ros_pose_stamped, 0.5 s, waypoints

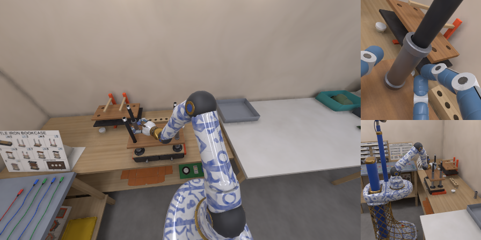R 580 355 1024, 69 68 -26, 71 -71 0, 33, tips 0 -56 147, 7 4 147, -7 4 147. Base. Head -6 46. Camera 21 143 1607, 69 -7 -72, -10 -100 0
pose: {position: {x: 0.5797, y: 0.3554, z: 1.0237}, orientation: {x: -0.733, y: -0.302, z: -0.564, w: 0.233}}
gripper: {position: 0.0327}
thumb: {thumb_x: 0.0000, thumb_y: -0.0559, thumb_z: 0.1470}
index: {index_x: 0.0074, index_y: 0.0044, index_z: 0.1471}
middle: {middle_x: -0.0074, middle_y: 0.0042, middle_z: 0.1471}
base: {forward: 0.0000, left: 0.0000, turn_left: 0.000}
head: {pan: -0.100, tilt: 0.797}

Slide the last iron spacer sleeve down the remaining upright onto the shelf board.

pose: {position: {x: 0.5767, y: 0.3083, z: 1.1042}, orientation: {x: -0.761, y: -0.251, z: -0.568, w: 0.186}}
gripper: {position: 0.0320}
thumb: {thumb_x: 0.0000, thumb_y: -0.0564, thumb_z: 0.1465}
index: {index_x: 0.0072, index_y: 0.0036, index_z: 0.1465}
middle: {middle_x: -0.0069, middle_y: 0.0044, middle_z: 0.1469}
base: {forward: -0.0002, left: -0.0001, turn_left: 0.000}
